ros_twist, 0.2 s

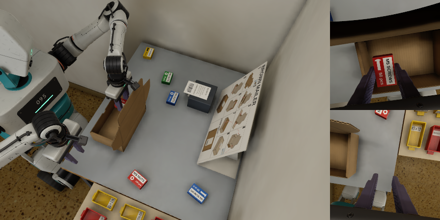R 406 -108 162, -1 5 -100, 12 -99 -5, 34. L 399 188 103, 0 1 -100, 10 -99 -1, 45. Base. Camera 823 -247 1010, -24 47 -85, 87 49 3

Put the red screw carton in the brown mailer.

right_twist: {linear: {x: 0.000, y: 0.000, z: 0.000}, angular: {x: 0.00, y: 0.00, z: 0.00}}
right_gripper: {position: 0.034}
left_twist: {linear: {x: 0.006, y: -0.024, z: -0.199}, angular: {x: 0.00, y: 0.00, z: 0.00}}
left_gripper: {position: 0.042}
cmd_vel: {linear: {x: 0.000, y: 0.000}, angular: {z: 0.00}}
